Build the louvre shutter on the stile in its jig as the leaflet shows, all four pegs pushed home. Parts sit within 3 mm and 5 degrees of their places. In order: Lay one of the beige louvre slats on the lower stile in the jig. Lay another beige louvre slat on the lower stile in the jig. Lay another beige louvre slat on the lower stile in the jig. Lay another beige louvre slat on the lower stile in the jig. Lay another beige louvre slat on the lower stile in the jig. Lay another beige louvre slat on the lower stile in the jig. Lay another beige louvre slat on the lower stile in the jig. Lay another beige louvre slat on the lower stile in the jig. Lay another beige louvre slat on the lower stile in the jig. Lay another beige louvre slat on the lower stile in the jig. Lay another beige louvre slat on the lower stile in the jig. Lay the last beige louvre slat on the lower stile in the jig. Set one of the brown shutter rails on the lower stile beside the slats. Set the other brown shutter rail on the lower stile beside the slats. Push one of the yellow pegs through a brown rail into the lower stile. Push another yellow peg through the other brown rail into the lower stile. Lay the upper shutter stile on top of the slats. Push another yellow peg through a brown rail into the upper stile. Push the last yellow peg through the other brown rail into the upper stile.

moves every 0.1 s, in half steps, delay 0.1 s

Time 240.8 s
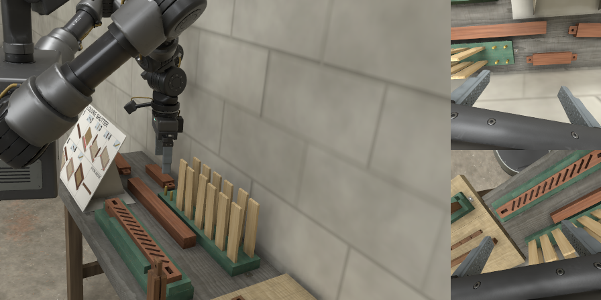C520 R471613516500600500472500596110e478510461 L458617640500600500472500596110e400523646

hold
R500496500 L500496500
R500486500e500486500 L500486500e500486500
R500472500e500470500 L500470500e500470500
R500456500e500458500 L499456499e500456500
R499446499e497452497 L499446499e499452499
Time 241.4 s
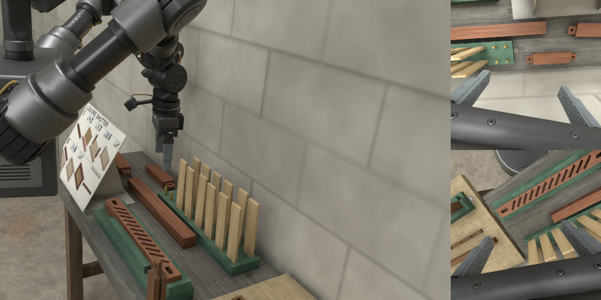C520 R471610516500600500472500596110e477507461 L458615640500600500472500596110e400521646

R499442499e496448496 L499444499e497450497
R500450500e497452497 L501448499e499452499
R500456500e500456500 L500454500e500454500
R500456500e501456501 L500456500e500454500
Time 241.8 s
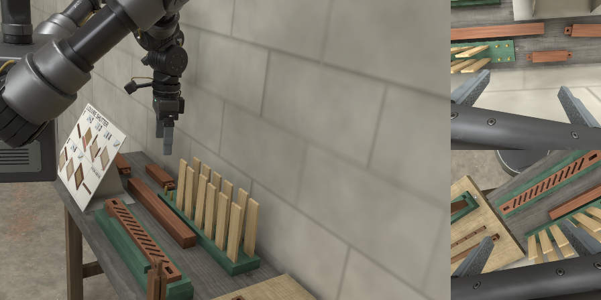C520 R471600516500600500472500596110e477498460 L458604640500600500472500596110e400511646

R500456500e501454501 L500458500e501454501
R500454500e500454500 L500454500e500454500
R499454499e500454500 L500454500e500456500
R499456499e500456500 L500454500e500456500
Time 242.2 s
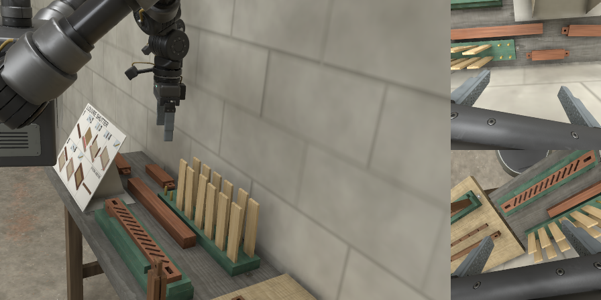C520 R471591516500600500472500596110e477489461 L458595640500600500472500596110e400502646

R499456499e500456500 L500456500e500456500
R500456500e500456500 L500456500e500456500
R500460500e501458501 L500460500e501458501
R501470499e506464506 L500470497e504464504
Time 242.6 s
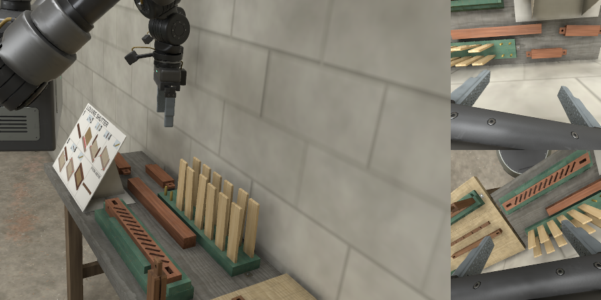C520 R471582516500600500472500596110e477480460 L458586640500600500472500596110e400493646

R501486499 Le503478503
L500496500
R500500500
hold
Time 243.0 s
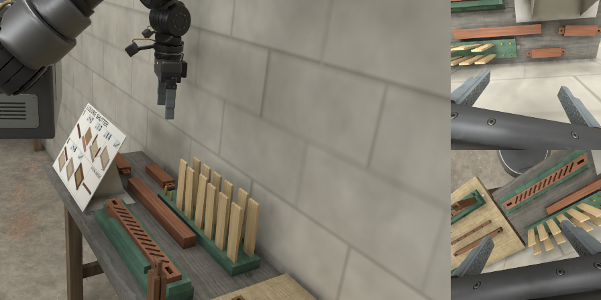C520 R471578516500600500472500596110e478475461 L458583640500600500472500596110e401488646

hold
hold
hold
L499498501
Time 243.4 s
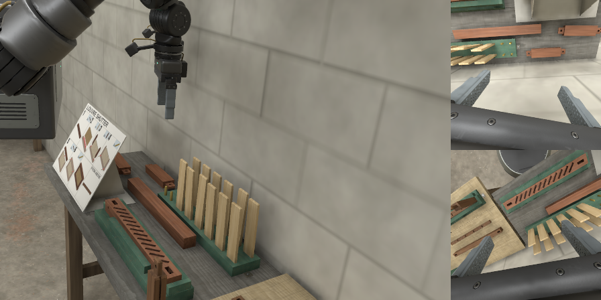C520 R471578516500600500472500596110e478475461 L458583640500600500472500596110e400488646

L497496503
L493494507499502499500
L487490510
L483488515498502496500
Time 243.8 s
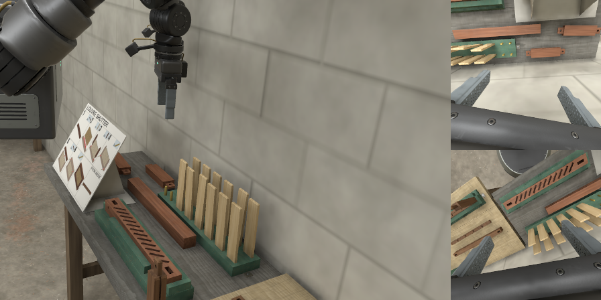C520 R471578516500600500472500596110e478475461 L458582640501600500472500596110e399488647

L481484517498504496500
L476482519498504496500e463492504
L474482522496506496500e459490502
L471482522496506496500e452494507
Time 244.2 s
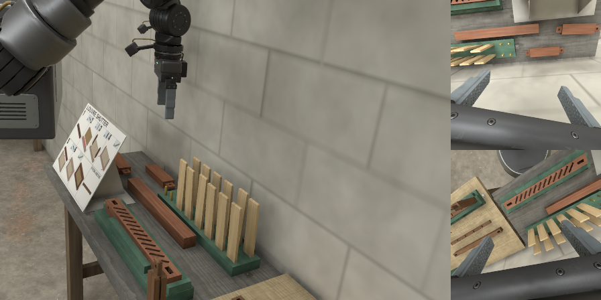C520 R471578516500600500472500596110e478475461 L454579644503600499475502597110e393488648

L468480522494508494500e446500510
L464482521496508493500e442502511
L462484519494510492500e438504510
L459486516493512490500e435510510
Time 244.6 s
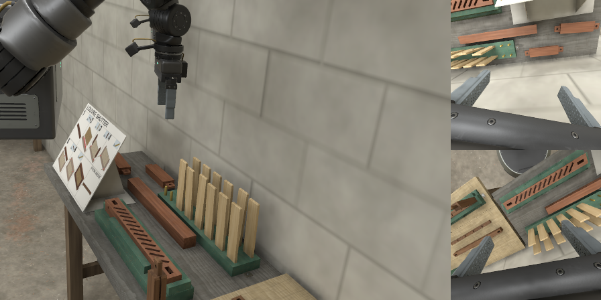C520 R471578516500600500472500596110e478475461 L448576648507600495480507598110e382487650

L459488514490514490500e431516511
L459490511488516489500e431520511
L462494505488518486500e431526511
L463498498487520485500e430534513
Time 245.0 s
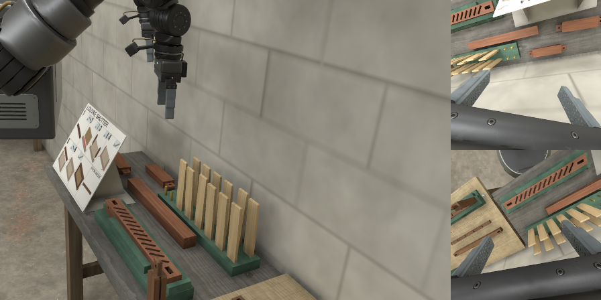C520 R471578516500600500472500596110e478475461 L440573651514598487490514598110e369490652

L465502494485522483500e432540513
L470506488484524482500e437546514
L477508481484528479500e444554515
L482510472484532476500e449560515
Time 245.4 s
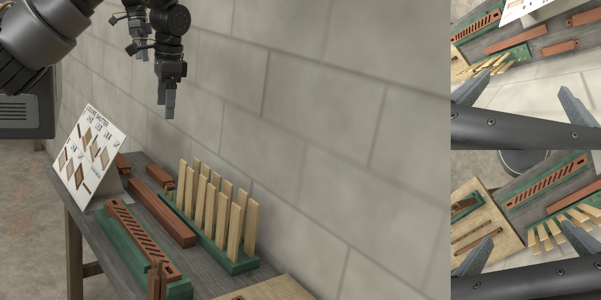C520 R471578516500600500472500596110e478475461 L433573650522594475507524597110e355498655

L488512466484534473500e454564514
L495512459484536471500e464570515
L500510453485540469500e473574516
L507508446487544468500e486574517
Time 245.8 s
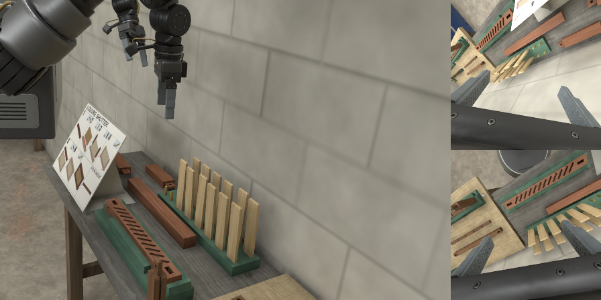C520 R471578516500600500472500596110e478475461 L430576644531586459533530589110e346511658

L514506439487546465500e498576517
L520500433486548462500e506574517
L524496429488550461500e519574518
L527490426491554458500e532568519
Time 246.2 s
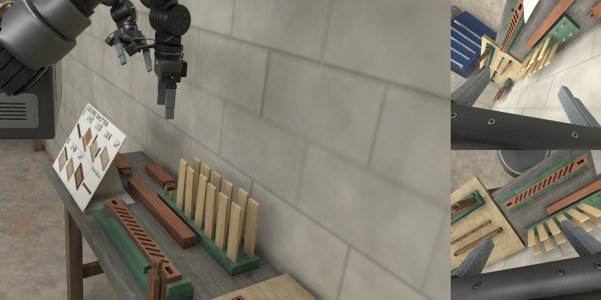C520 R471578516500600500472500596110e478475461 L433577632535573441565526571110e344526661

L527486423493554458500e543558516
L525480422495556456500
L522476419495558456500e555544514
L521472420496558455500e564532514
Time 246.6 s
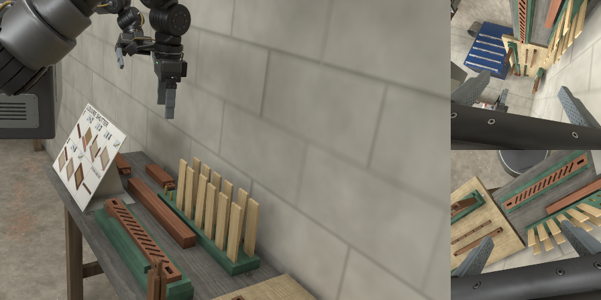C520 R471578516500600500472500596110e477475461 L438574617529560426591505540110e352538664

L518468420498560453500e571516513
L512466423499558455500e572508508
L507466429502558458500e578498505
L501464432505558457500e578486503
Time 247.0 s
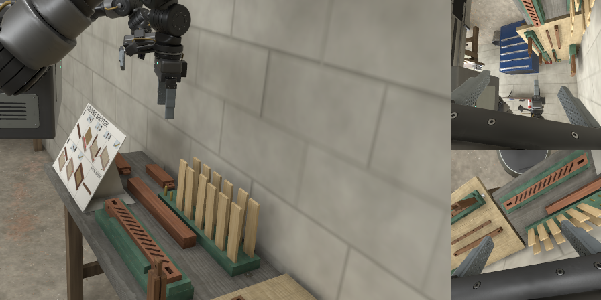C520 R471578516500600500472500596110e478475461 L441568602514552416597476501110e366542667

L497466436505558457500e575474500
L493466441505556460500e569462497
L490468446508554463500e568452493
L488470455509552464500e562444487
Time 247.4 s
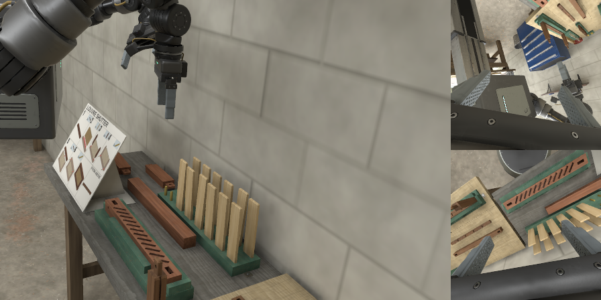C520 R471578516500600500472500596110e477475461 L441562589495554416579451464110e381538667

L484474462509552467500e556440485
L481476468509550470500e549434481
L480478472512548473500e543430481
L480478478512544476500e533424477
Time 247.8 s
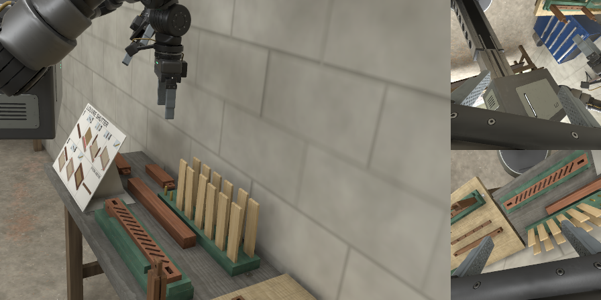C520 R471578516500600500472500596110e477475461 L438557581480562424548439437110e392526664

L478480485512542479500e526426475
L479482491512538479500e516426471
L480484495512536481500e514430471
L480484498512534484500e508430469
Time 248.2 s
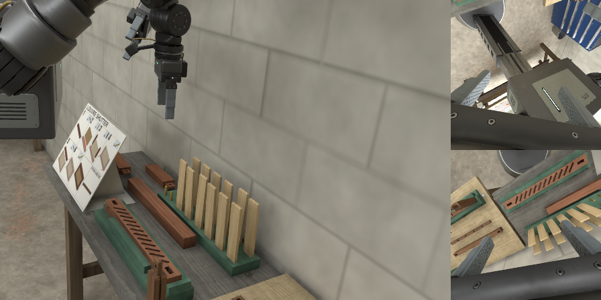C520 R471578516500600500472500596110e478475461 L434553578470572437518440422110e398511659

L483484500512530487500e504430467
L483484503513528490500e499434469
L483486503513524490500e497440469
L485486505511522491500e492446470
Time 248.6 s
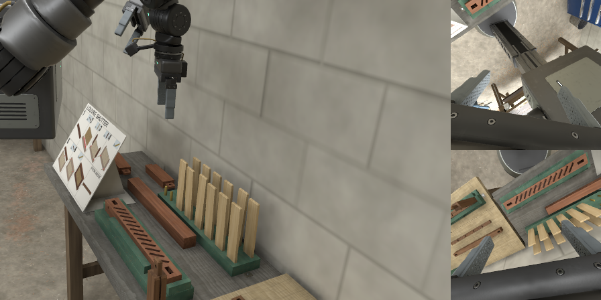C520 R471578516500600500472500596110e477475461 L430550578466580451495446416110e398498653

L486486506510520493500e488450472
L487488507508518494500e488454472
L487490507508514494500e487460476
L489490506507512496500e488464478
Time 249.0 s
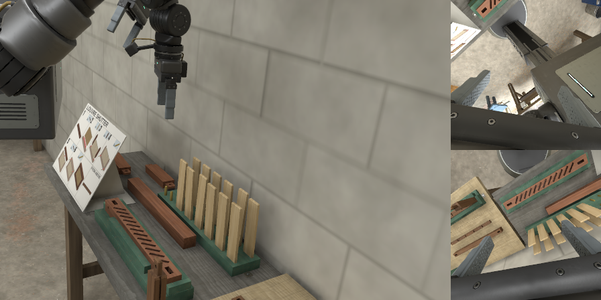C520 R471578516500600500472500596110e477475461 L427547579464585461480452414110e396488647

L490490504507510496500e488470480
L493492504506510497500e490476485
L493494504e491482486
L494496503503504500500
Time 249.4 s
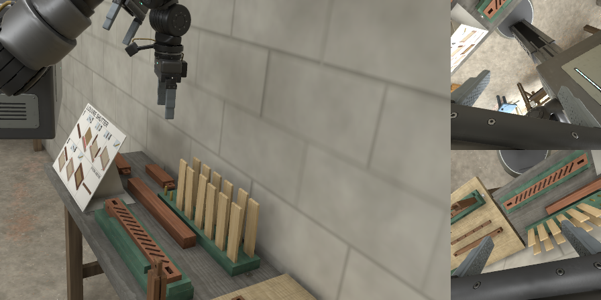C520 R471578516500600500472500596110e478475461 L425545580464588468472457414110e394482643

hold
L499500501501502499500
hold
hold
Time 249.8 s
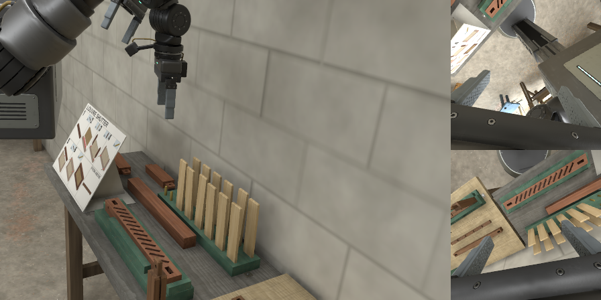C520 R471578516500600500472500596110e478475461 L425545581464588470470458414110e393480642

hold
B500500497
B500500489
B500500477
L503498497 B500500466
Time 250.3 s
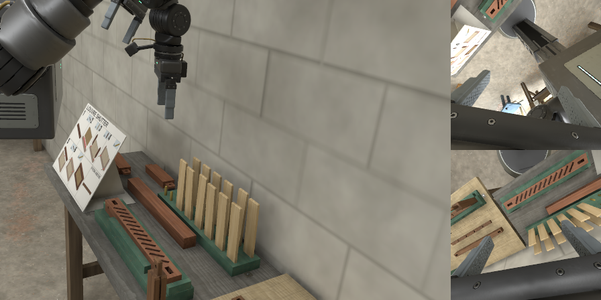C520 R471578515500600500473500596110e477475460 L425545581464588470469458415110e395480642

B500500457
B500500448
R501500496 L501500496 B500500440
B500500433
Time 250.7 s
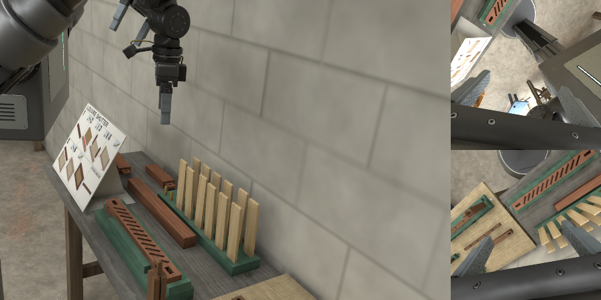C520 R472578503500600500484500599110e471475448 L435545574460588475459458419110e411480638

B500500428
B500500424
B500500421
B500500419
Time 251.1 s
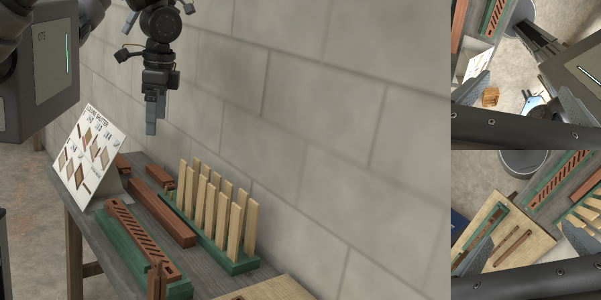C520 R469578483500600500505500600110e457475429 L448545560456588484443458430110e438480628

B500500418
B500500419
B500500421
B500500427
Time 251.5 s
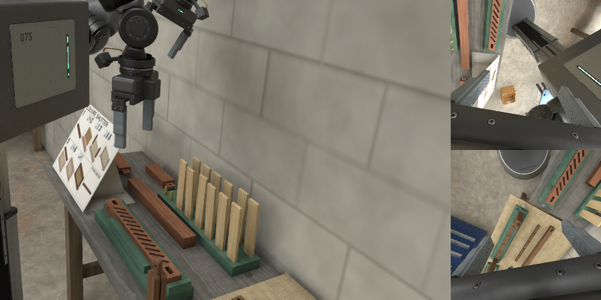C520 R461578461500600500529500596110e436475412 L459545541453588495427458445110e466480609

B500500432
B500500438
B500500446
B500500454
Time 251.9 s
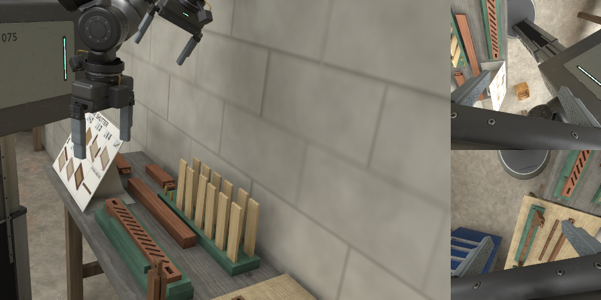C520 R451578444500600500548500588110e416475401 L464545523453588504418458461110e485480589

B500500465
B500500475
B500500485
R503500504 L501500504 B497500494
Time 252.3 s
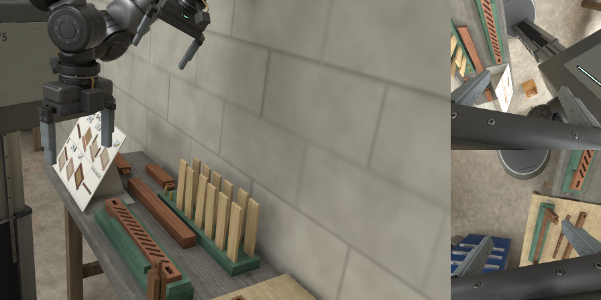C520 R443578436500600500557500582110e405475397 L466545513454588510414458470110e494480576

L501500504 B487500500
R499498504 B472500502
B457500502
B448500501
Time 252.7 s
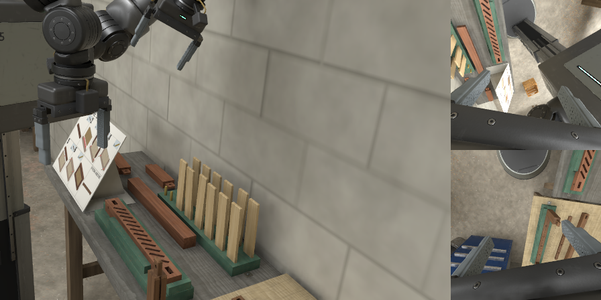C520 R440579438499600501558500581110e399475401 L463545514453588510414458471110e490480578

B445500501
B449500501
B461500501
B476500500
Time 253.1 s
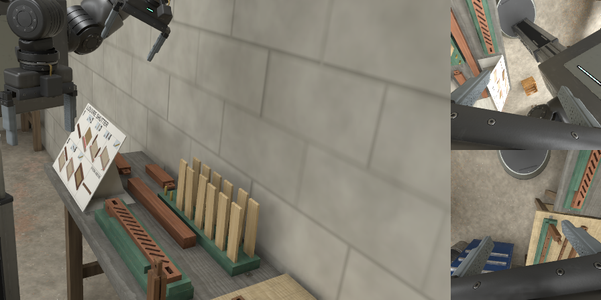C520 R419577453501600500558500582110e382475413 L442544530455589509414459471110e472480591

B491500501
B499500507
B501500517
B500500528
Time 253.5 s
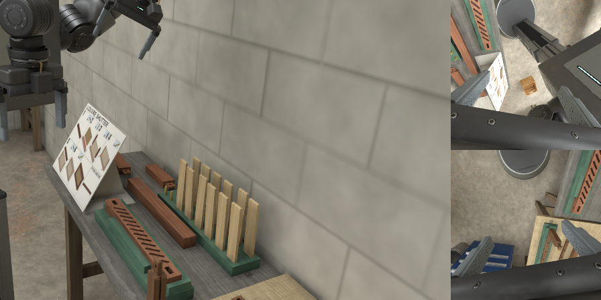C520 R416578456500600500557500582110e377475417 L438545533454588509414458470110e466480596

B500500538
R495496511 L493498511 B500500547
B500500555
R506502500 B500500562
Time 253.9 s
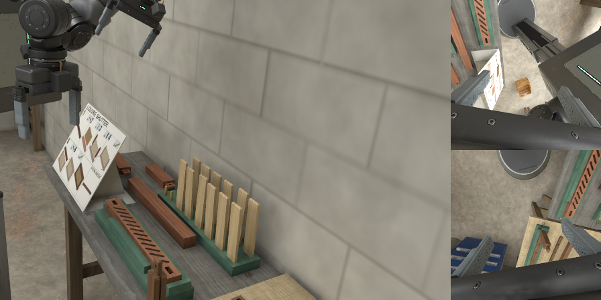C520 R422578464500600500548500587110e388475421 L436545543453588505418459462110e458480608

L504502498 B500500569
L500500500 B500500574
B500500578
B500500581
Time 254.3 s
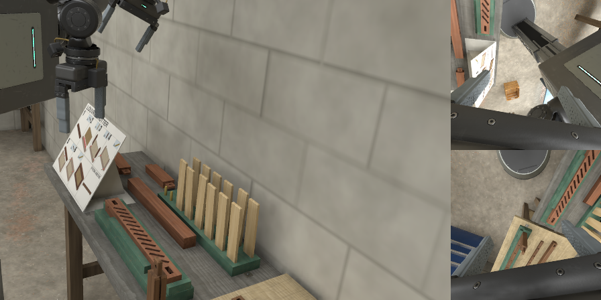C520 R434578479500600500530500595110e408475431 L432545559453588495427458446110e439480628

R497498503 B500500583
B500500583
B500500581
B500500579
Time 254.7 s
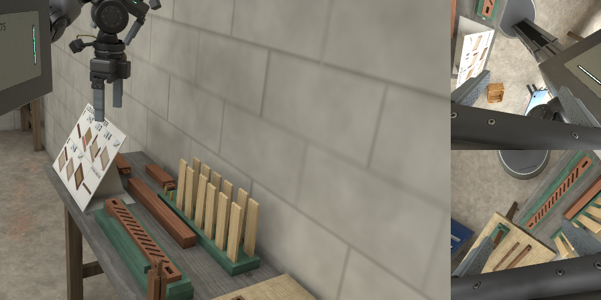C520 R442578502500600500507500600110e429475448 L421545579456588484442458430110e412480647

B500500575
B500500569
B500500564
B500500557
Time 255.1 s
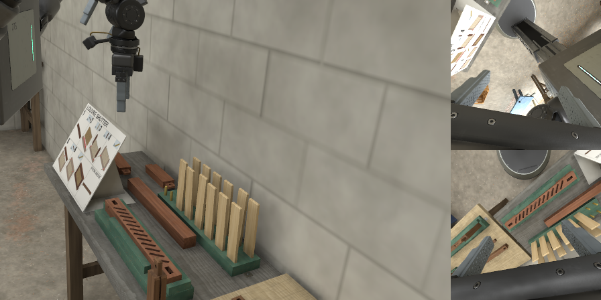C520 R444578523500600500484500599110e444475468 L407545594460588475459458419110e383480658

B500500548
R501500496 B500500538
B500500529
L501500496 B500500520
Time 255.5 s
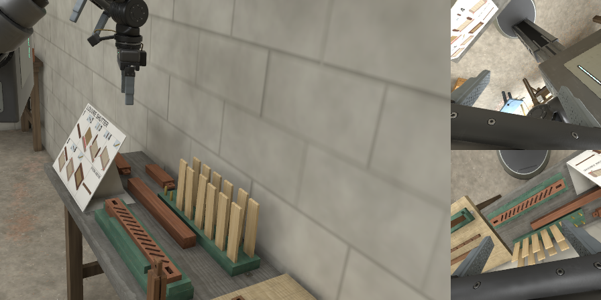C520 R443578537500600500470500595110e451475483 L396545602465588469471458414110e363480662

R500500497 B500500509
L503500497
hold
hold
